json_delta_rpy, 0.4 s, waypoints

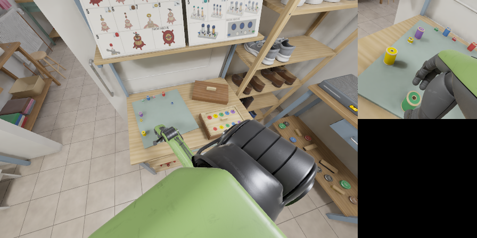R 445 -122 917, 3 17 -98, 99 -17 0, 45, tips 15 17 124, 23 77 125, 6 77 125, -10 40 66. Base. Camera 106 -41 1660, 43 -31 -85, -59 -81 0

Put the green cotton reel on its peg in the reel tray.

{"arm": {"position": {"x": 0.1, "y": 0.2, "z": -11.9}, "rotation": {"roll": -0.4, "pitch": 0.1, "yaw": -0.4}, "thumb": {"thumb_x": 0.1, "thumb_y": -0.1, "thumb_z": -0.1}, "index": {"index_x": 0.5, "index_y": 0.5, "index_z": -0.1}, "middle": {"middle_x": 0.0, "middle_y": 0.5, "middle_z": -0.4}, "ring": {"ring_x": 0.0, "ring_y": 0.0, "ring_z": -0.2}}}
